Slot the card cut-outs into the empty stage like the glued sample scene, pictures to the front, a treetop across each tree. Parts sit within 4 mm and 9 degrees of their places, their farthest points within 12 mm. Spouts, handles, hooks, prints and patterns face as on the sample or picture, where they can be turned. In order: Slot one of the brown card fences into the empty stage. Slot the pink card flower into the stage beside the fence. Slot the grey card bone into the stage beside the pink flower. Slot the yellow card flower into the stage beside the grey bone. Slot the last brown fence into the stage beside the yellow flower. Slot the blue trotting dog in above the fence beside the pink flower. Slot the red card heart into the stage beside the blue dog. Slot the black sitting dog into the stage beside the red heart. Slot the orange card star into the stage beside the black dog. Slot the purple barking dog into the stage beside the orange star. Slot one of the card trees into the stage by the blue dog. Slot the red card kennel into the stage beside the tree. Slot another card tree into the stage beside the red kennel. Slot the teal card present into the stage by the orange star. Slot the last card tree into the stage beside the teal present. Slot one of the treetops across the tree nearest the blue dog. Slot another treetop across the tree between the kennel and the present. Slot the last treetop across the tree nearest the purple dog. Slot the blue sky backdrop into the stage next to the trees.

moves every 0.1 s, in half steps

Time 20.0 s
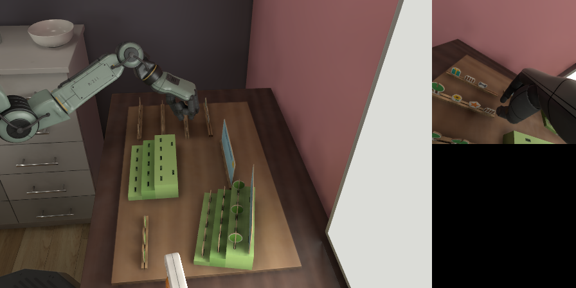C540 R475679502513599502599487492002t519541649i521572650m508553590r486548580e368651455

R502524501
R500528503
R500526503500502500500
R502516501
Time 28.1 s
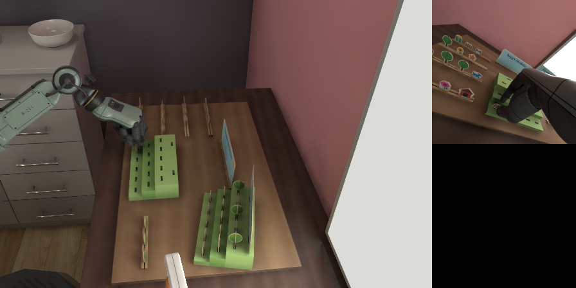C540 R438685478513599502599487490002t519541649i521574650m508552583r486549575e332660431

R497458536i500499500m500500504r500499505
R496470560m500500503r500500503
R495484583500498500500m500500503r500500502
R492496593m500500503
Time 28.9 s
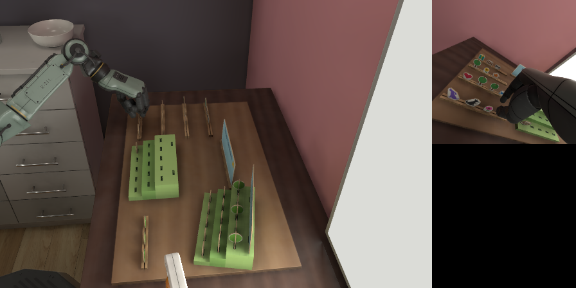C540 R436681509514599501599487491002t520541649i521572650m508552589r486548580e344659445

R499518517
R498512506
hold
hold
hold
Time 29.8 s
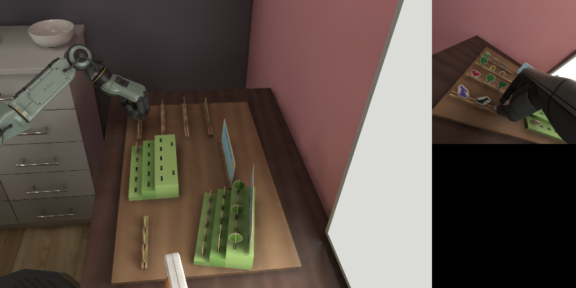C540 R435688512513599502599487491000t520545649i522568650m508552589r486548580e344659446

R500508500t500504500i501495500
Rt500504500i500495500
Rt500502499i500498499
Rt500506497i501493497m500500498r500500498
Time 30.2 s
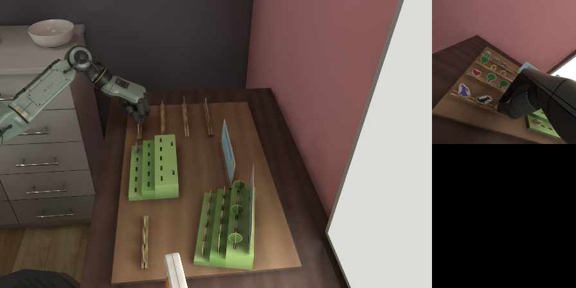C540 R435688512513599502599487491000t520547649i522565651m508552589r486548580e344659446

Rt501511496i502489495m500499496r500500496
R500498500t501512496
R500482500i502489496m500500496r500500496
R500464497m500500496r500500497
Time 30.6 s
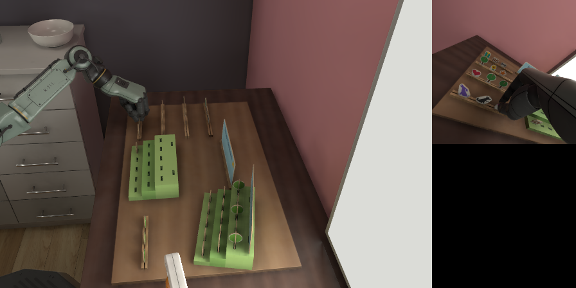C540 R435687512513599502599487491000t519549648i522564650m508551585r486548575e344659446

R501446486m500500496r500500497
R505436468m500500496r500501497
R507452437
R509476408m500500496r500501497
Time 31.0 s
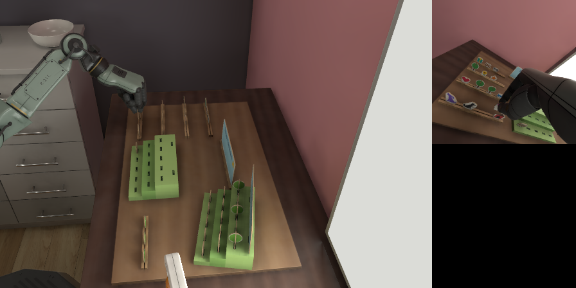C540 R436675505513599502599487491000t519549648i522564650m508552580r486549572e345659445

R510492393
R512500392m500501497r500501497
R510502393
R510506398
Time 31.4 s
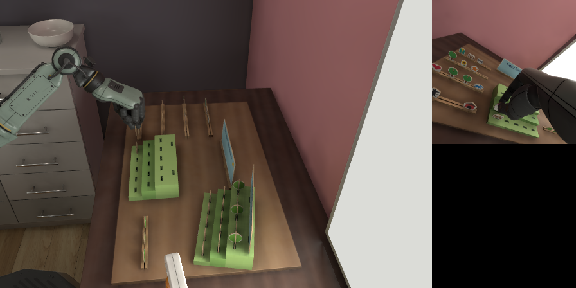C540 R438675481513599502599487491000t519549648i522564650m508553577r486550569e337660435

R507526417m500501499r500502499
R505544443
R502544471
R502534491
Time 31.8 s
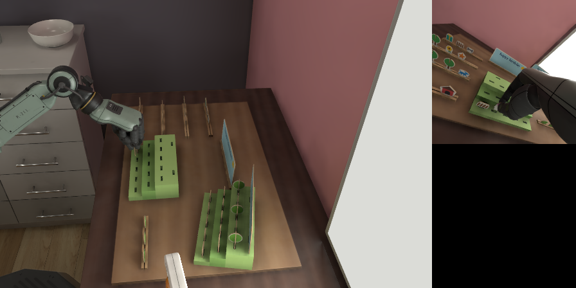C540 R439682467513599502599487491000t519549648i522564650m508554576r486552568e329660430

R500520500
hold
hold
hold
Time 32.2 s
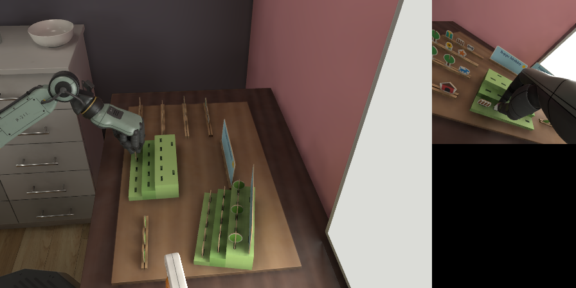C540 R439684467513599502599487491000t519549648i522564650m508554576r486552568e328660429

R504506498
R508510496
hold
hold
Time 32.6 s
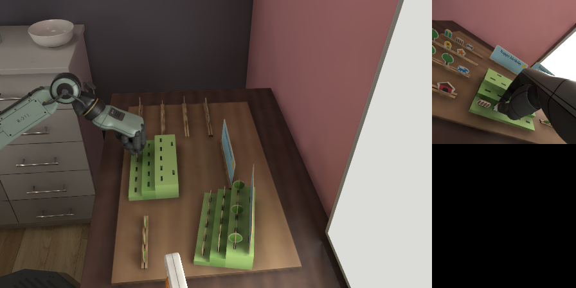C540 R440685467513599502599487491000t520549648i522564650m508554576r486552568e329660430

hold
R497500500
R494496501
hold
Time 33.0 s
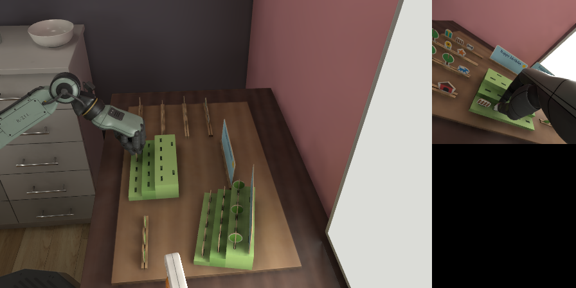C540 R440685467513599502599487491000t519549648i522564650m508554576r486552568e328660429

hold
R500498500
hold
hold
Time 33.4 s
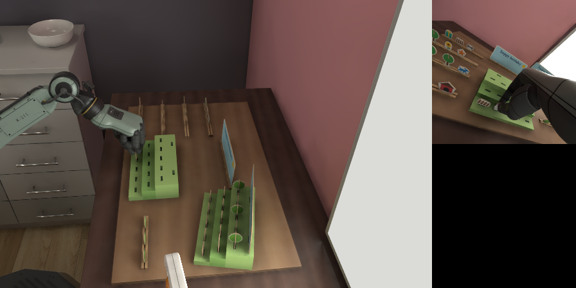C540 R440685467513599502599487491000t519549648i522564650m508554576r486552568e328660429

hold
R502504501
R504508501
hold
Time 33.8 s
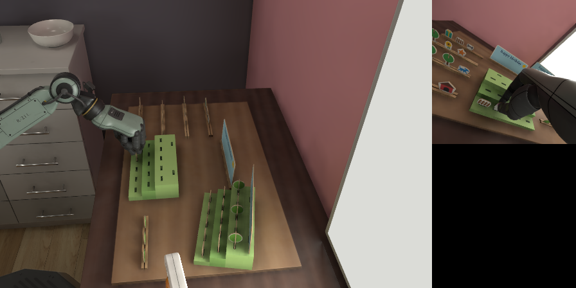C540 R440685467513599502599487491000t520549648i522564650m508554576r486552568e329660430

hold
hold
R497500500
R496496499
